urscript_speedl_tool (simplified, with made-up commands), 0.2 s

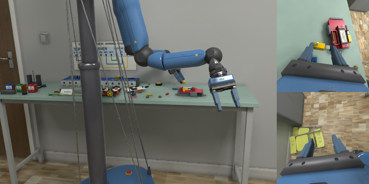R 340 316 975, 14 82 -55, -98 18 1, 60. L 298 388 1855, 46 77 -43, -51 -17 -84, 59. Base. Camera 1270, -1 24 97, 100 3 0

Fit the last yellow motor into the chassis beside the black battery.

right: speedl(in_tool([0.000, 0.000, 0.000, 0.00, 0.00, 0.00]), a=5)
right: rq_move(91)
left: speedl(in_tool([0.066, 0.057, 0.033, -0.47, -0.41, 0.31]), a=5)
left: rq_move(123)
set_base([0.000, 0.000, 0.00])
